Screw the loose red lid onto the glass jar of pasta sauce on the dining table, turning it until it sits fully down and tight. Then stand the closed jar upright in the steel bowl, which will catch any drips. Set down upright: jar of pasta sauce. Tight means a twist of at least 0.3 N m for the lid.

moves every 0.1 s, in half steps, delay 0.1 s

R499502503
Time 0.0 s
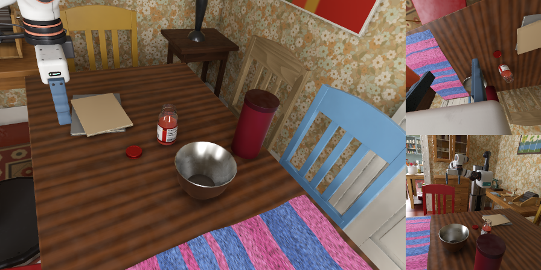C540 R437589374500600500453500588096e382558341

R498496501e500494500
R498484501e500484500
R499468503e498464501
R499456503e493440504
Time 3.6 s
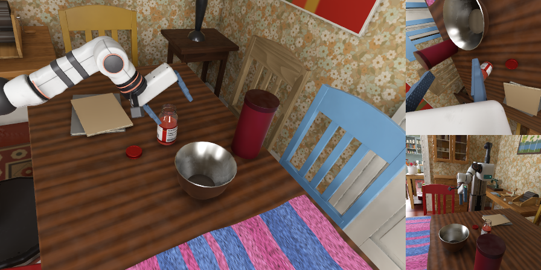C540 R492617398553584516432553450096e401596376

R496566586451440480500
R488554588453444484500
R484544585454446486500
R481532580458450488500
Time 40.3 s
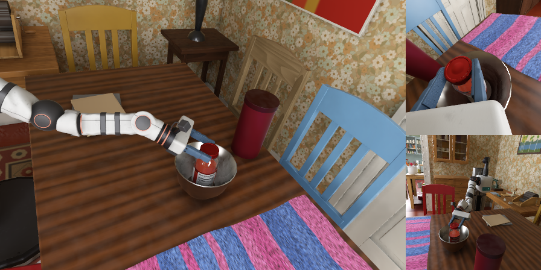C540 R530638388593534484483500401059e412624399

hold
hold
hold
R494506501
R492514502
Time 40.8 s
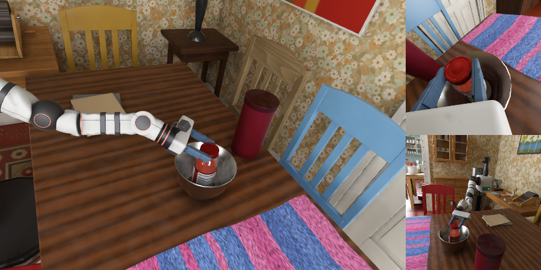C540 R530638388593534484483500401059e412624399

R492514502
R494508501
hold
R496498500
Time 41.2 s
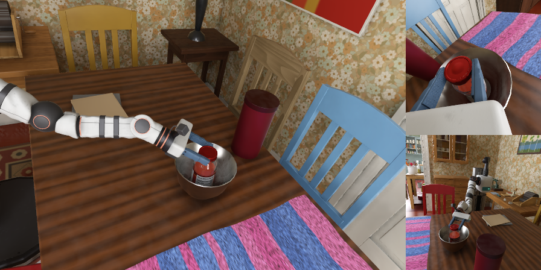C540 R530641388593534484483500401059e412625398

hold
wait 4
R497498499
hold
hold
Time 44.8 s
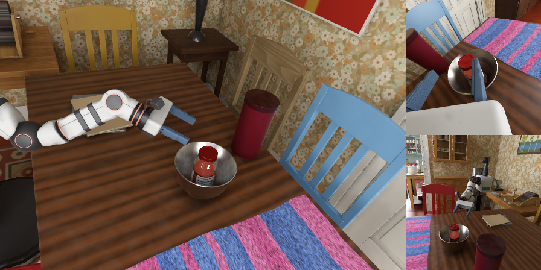C540 R512624389593534484483500402086e402637389

hold
hold
hold
hold
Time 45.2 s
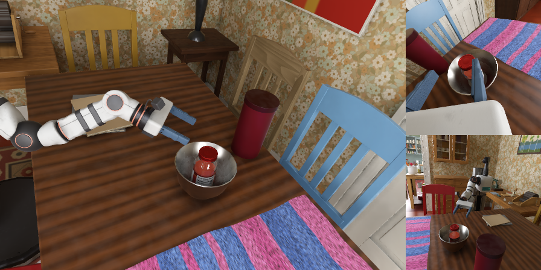C540 R512624389593534484483500401086e403636389

hold
hold
hold
hold
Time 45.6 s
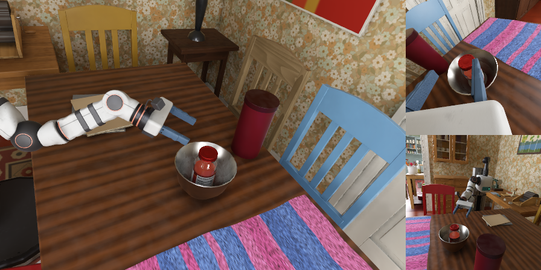C540 R512624389593534484483500401086e402636389

done
